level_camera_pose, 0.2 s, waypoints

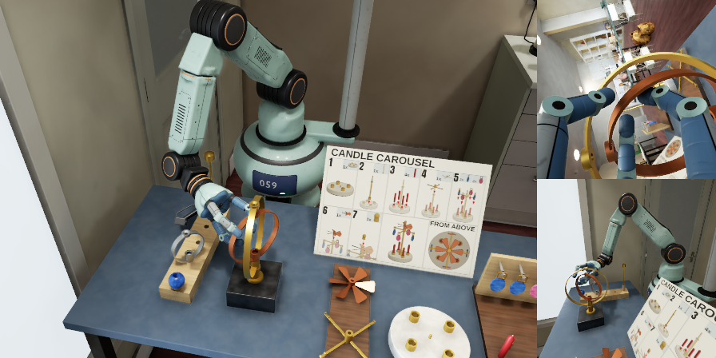R -51 709 734, 63 21 -75, 42 72 56, 28, tips 0 -22 147, 19 11 147, -19 11 147. Base. Camera 1769, 1 60 80, 100 -1 0
R487677433563521425542572556028t500500500i500500500m500500500 B500500500

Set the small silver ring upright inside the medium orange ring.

R487677434563521425542572556029i499500500m499500500
